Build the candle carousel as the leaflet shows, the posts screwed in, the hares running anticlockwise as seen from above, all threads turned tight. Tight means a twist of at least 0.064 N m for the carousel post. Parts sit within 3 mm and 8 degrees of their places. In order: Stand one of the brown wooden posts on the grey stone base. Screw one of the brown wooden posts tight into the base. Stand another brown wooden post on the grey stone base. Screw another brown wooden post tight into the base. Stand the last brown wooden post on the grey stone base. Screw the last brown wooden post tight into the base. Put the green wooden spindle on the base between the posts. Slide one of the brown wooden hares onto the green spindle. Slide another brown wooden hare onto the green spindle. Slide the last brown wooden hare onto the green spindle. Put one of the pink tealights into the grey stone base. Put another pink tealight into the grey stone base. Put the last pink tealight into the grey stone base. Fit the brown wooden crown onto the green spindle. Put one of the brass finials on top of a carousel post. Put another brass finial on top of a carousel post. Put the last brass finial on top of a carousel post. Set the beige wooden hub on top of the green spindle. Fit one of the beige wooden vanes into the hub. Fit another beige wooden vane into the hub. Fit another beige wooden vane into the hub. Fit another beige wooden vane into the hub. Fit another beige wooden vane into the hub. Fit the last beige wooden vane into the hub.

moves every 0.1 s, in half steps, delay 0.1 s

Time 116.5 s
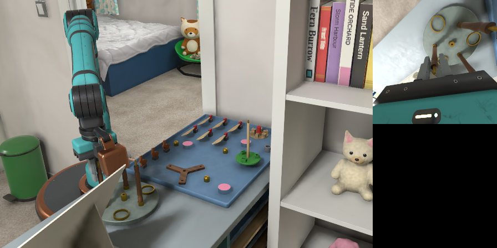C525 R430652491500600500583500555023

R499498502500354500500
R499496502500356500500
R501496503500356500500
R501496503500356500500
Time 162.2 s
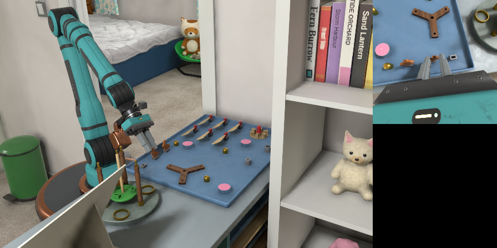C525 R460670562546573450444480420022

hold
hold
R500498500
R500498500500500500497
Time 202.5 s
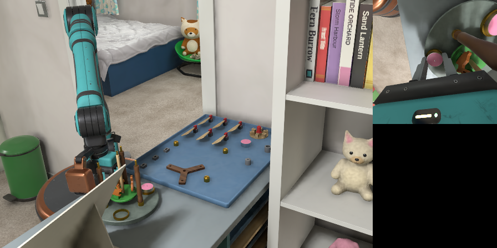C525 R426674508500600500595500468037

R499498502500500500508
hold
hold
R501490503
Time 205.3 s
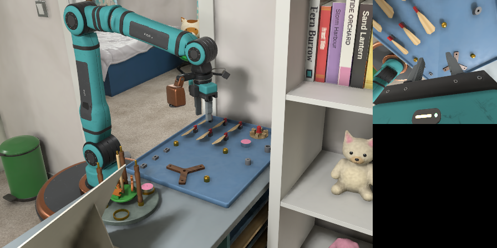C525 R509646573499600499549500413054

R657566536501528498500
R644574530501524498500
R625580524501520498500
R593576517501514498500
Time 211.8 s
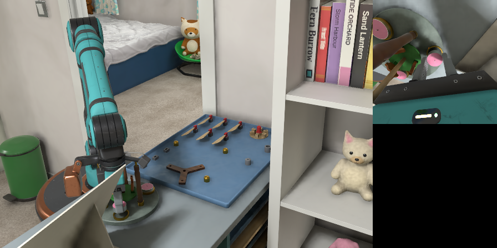C525 R443669479500600500519500402037

R498496504
hold
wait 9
R501500503
R501504503
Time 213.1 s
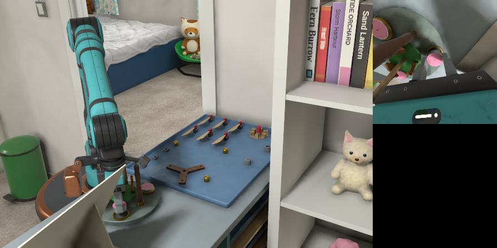C525 R443669479500600500519500402037

R501512503
R501516503
R501518503
R501516503
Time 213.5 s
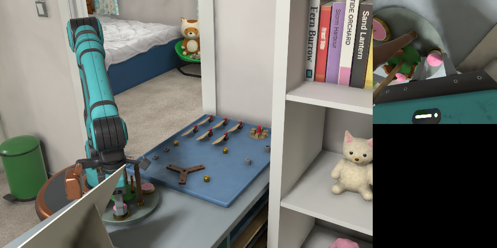C525 R443671479500600500519500402037

R501512503
R501508503
hold
R499500502
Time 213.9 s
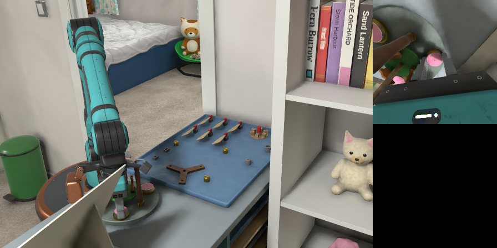C525 R443674479500600500519500402037

hold
hold
R499496502498500499510
R499496502498500499507
hold
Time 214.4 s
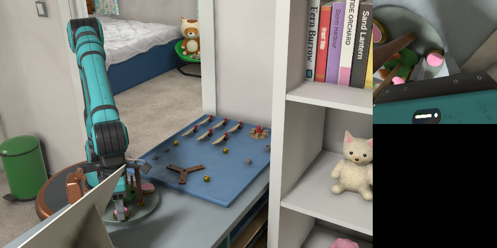C525 R443674479500600500519500402045

hold
R501492503
R500480504
R502454505
R503420508500498500500
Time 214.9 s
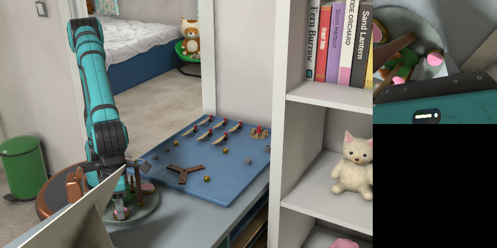C525 R443673479500600500519500402044

R509386514500492500500
R518362525500484500500
R533356542500470500500
R549362562500456500500
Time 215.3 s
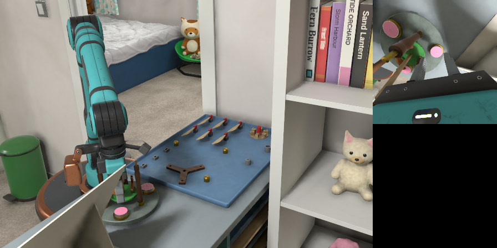C525 R445658481500600500523500403044

R566388581500442500500
R583420601500430500500
R592460613500424500496
R599498621500420500500
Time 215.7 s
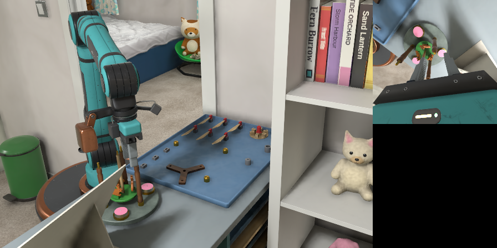C525 R454638493500600499550499413044

R599530621500420500500
R598556619500422500500
R592578613503426499500
R586598603503430499500
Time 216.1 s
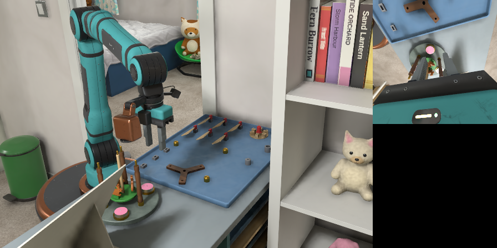C525 R471641512500600499583500445040

R571608589501438498500
R555612571501450498500
R539598552501464498500
R523576530
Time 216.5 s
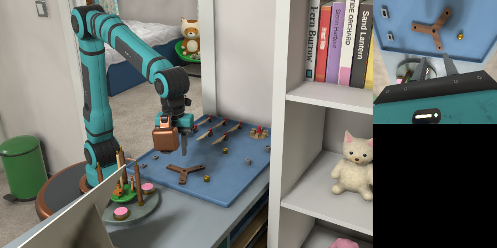C525 R483657527499600500598500479040

R511546514
R501522507
R501506503498500499500
R499500502
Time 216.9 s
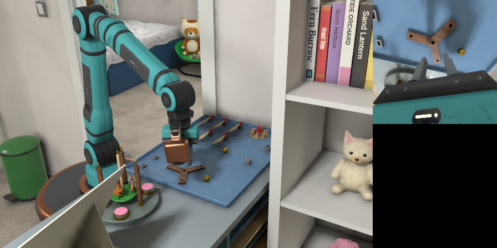C525 R486667531500600500599500487040

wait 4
R499498502
hold
hold
R500506500500500500496
R500514500
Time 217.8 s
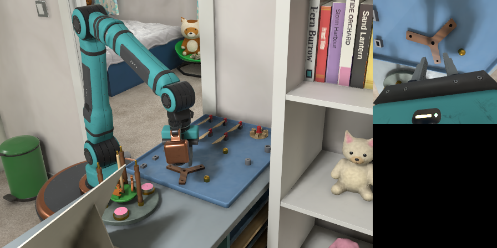C525 R486668531500600500599500487040

R500528500
R500540500
R499546502
R499544502
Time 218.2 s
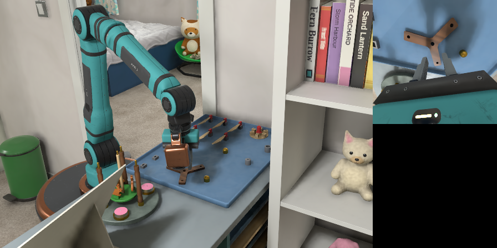C525 R487672530500600500599500487036

R499534502
R499522502
hold
hold
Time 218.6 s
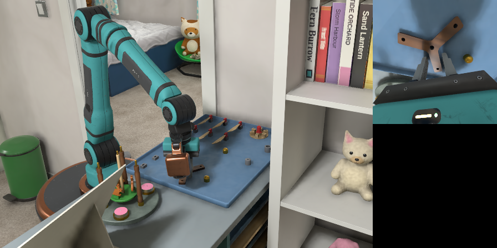C525 R486679530500600500599500487036

R501498503
R501498503500500500476
hold
hold
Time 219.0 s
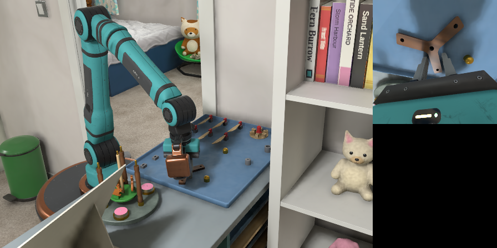C525 R487679530500600500599500487024

hold
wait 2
R497484501
R496466500500498500500
R488430494500492500500
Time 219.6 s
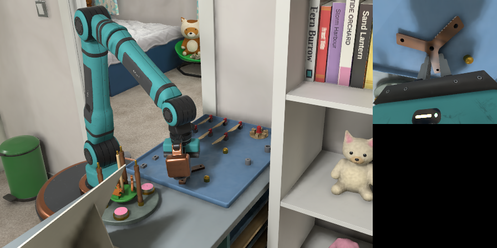C525 R487679530500600500599500487021

R477398488500482500500
R457372475500466500500
R438360463500452500500
R418360449500440500500
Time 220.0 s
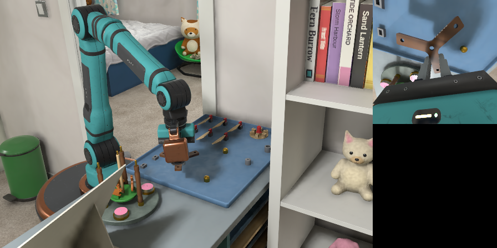C525 R482662527500600500600500500021

R403368439500432500500
R391380432500424500500
R382390428499420502500
R376402422499414502500
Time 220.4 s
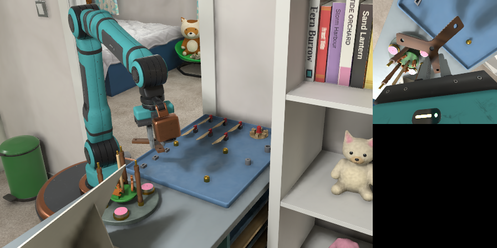C525 R469643519501600500594499533021

R374418421499410502500
R385446427499416502500
R401474440499428502500
R433500461499450502500
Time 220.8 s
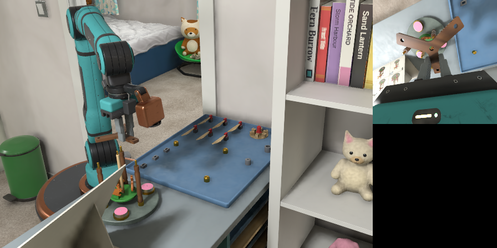C525 R447629504501600500563500578021

R460514477500470500500
hold
R494506499
hold
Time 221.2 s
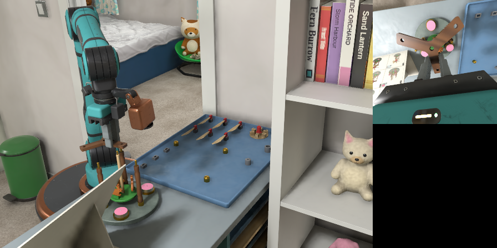C525 R440630500500600500548500588021

hold
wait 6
R504498500
R511498497
R521498490499500502500
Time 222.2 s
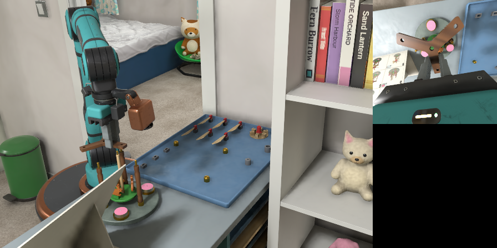C525 R440631500500600500548500588021

R530500486
R536500483
R538500484
R531500487
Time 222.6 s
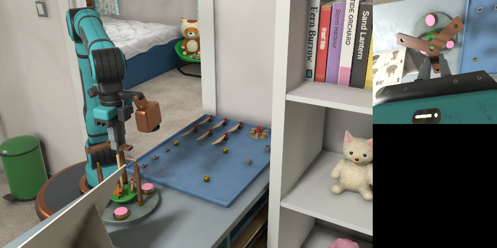C525 R445631497500600500548500588021

R522500491
R512504495
R505512498
R502522501
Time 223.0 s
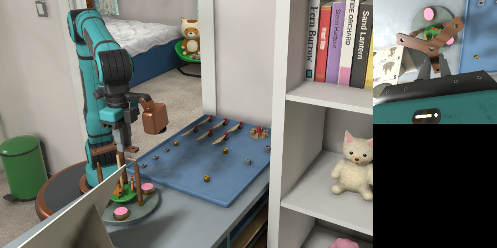C525 R449632495500600500548500588021

R501530503
R499534502
R498534504
R498532504
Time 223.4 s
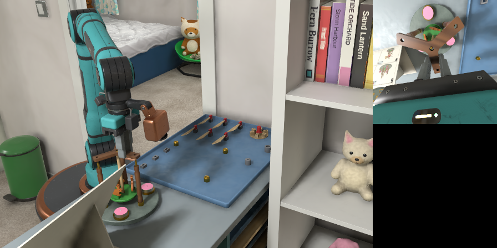C525 R449637495500600500548500588021

R498530504
R498526504
R499518502
hold
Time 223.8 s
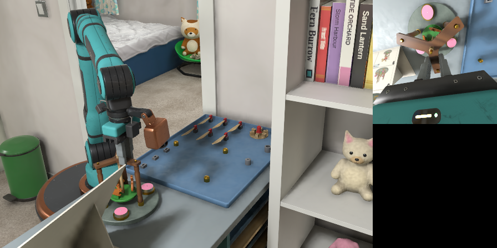C525 R449643495500600500548500588021

R501502503
hold
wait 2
R499500502500500500511
hold
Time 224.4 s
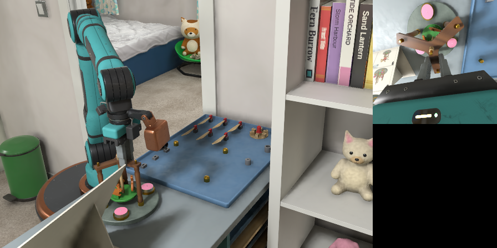C525 R449643495500600500548500588021

hold
hold
R500494504
R500486504
R503474506
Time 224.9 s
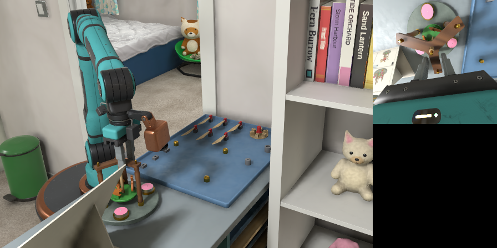C525 R449644495500600500548500588032

R519456512
R542446524
R578452540500502500500
R609474559500504500500
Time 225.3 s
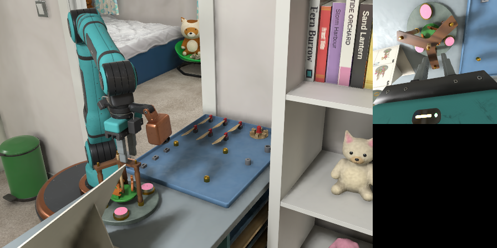C525 R450640496500600500548500588032

R633506569500504500500
R644532575500504500500
R644556575501504498500
R640572573501504498504
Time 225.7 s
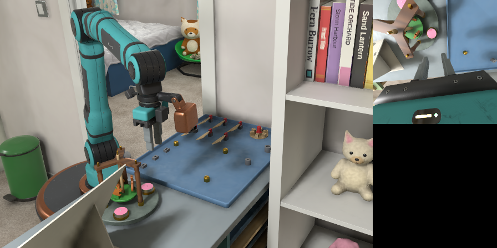C525 R471637506499600500550501587032

R632588571501504498500
R625598567
R604606556499504497500
R581608544
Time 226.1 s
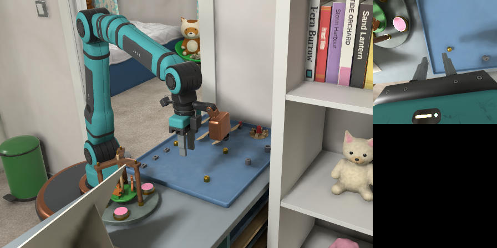C525 R494651518499600500552501586036

R551590528
R527566516
R510534507
hold
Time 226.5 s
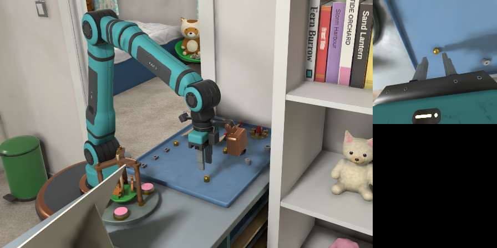C525 R505667523500600500553501585036

hold
R499498502500500500500
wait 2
R501504503
R501512503
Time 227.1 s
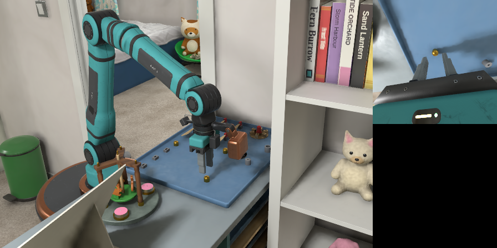C525 R505669523500600500553500585036

R501526503
R501536503
R499542502
R499540502
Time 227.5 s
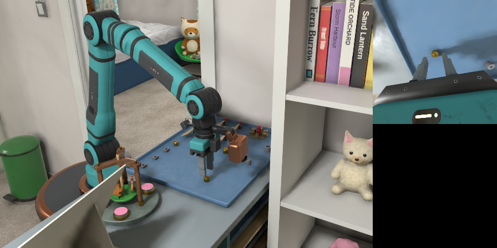C525 R505672523500600500553500585036

R499530502
R499520502
hold
hold
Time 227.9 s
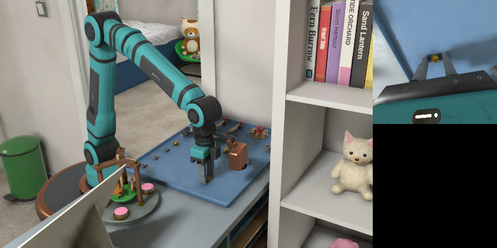C525 R505678523500600500553500585036

hold
R501498503500500500473
hold
hold
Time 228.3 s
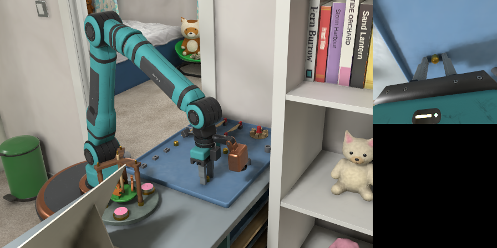C525 R505679523500600500553500585026

hold
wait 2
R497486501
R494470499
R480438492
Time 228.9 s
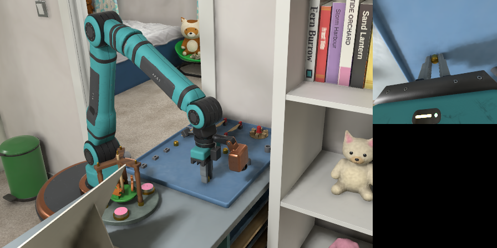C525 R505678523500600500553500585018

R464410482
R441386465500498500500
R422376451
R405378440500496500500
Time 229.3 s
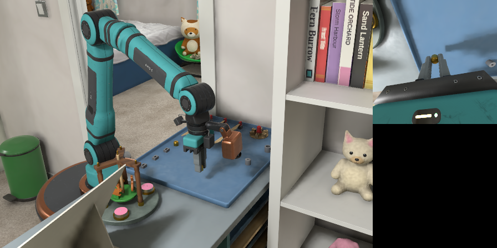C525 R499664520500600500553500585018

R393382433
R386390429499496502500
R380398427
R378408423499496502500
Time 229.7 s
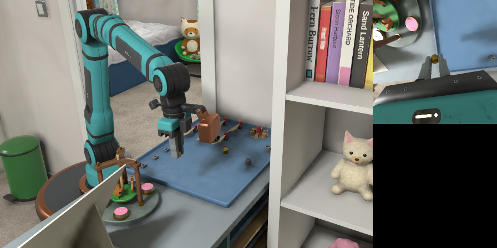C525 R482645508501600500551500586018

R376418422499496502500
R387442430499496502500
R404470441499496502500
R435496460
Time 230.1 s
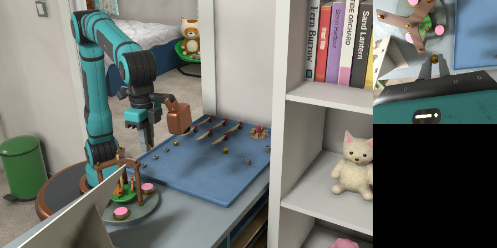C525 R462633496501600500549500587018

R463510476
R484510492
hold
hold
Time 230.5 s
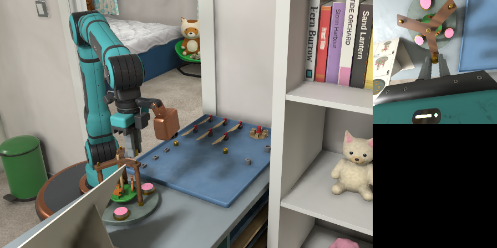C525 R456634491500600500548500588018

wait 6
R499502502
R499508502
R498514504
R498520504
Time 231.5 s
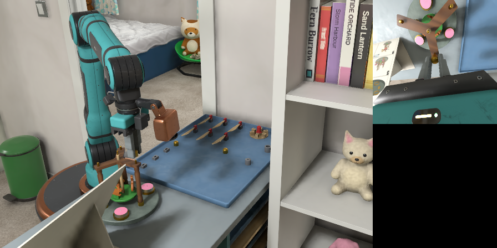C525 R456635491500600500548500588018

R500522504
R501524503
R501520503
R499514502
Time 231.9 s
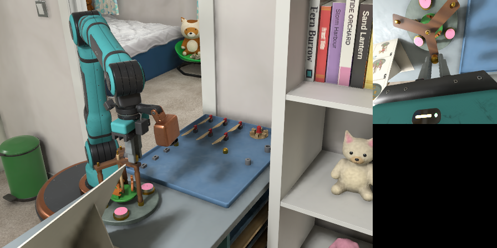C525 R456639491500600500548500588018

hold
hold
hold
R498500504500500500510
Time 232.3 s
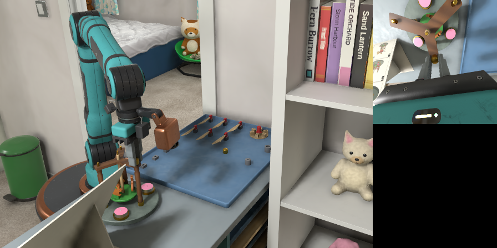C525 R456641491500600500548500588018

hold
hold
hold
R501492503
R501482503
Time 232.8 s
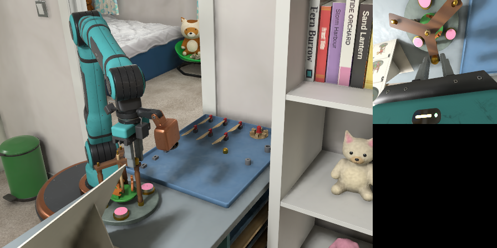C525 R456641491500600500548500588028

R503468515500502500500
R508454533500508500500
R514448564500518500500
R524454598500528500500
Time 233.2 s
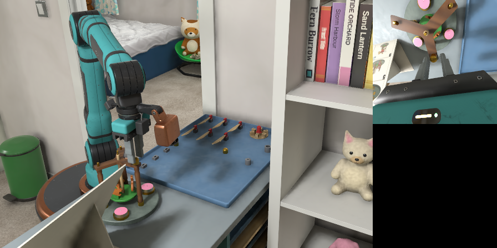C525 R456638493500600500549500587029

R530472628500536500500
R535494646500542500500
R537510654500544500500
R538524657500542500500
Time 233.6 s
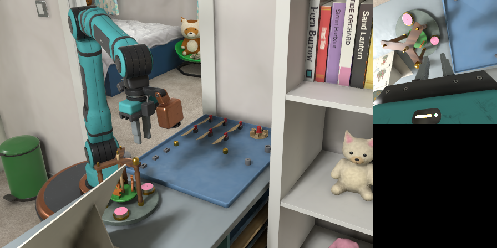C525 R461633511500600500564500576028

R538532657500540500508
R538538657501540498500
R538542657501540498500
R537546654501540498500
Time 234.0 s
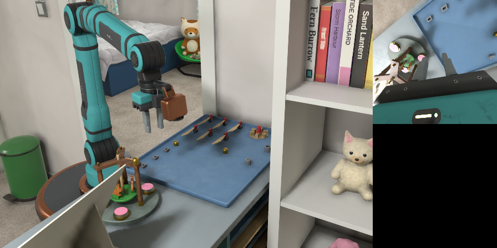C525 R467638537499600500581501559036

R536552652501538498500
R535558649501538498500
R536568645501538498500
R534576639500540500500
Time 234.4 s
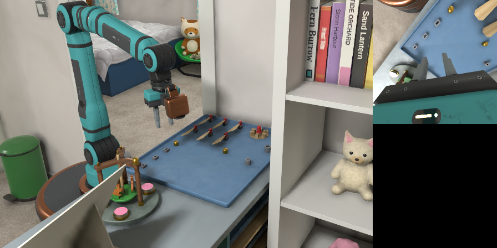C525 R473646562500600499592500539036

R529584623500536500500
R525588601501530498500
R517580572501520498500
R510562541503512499500
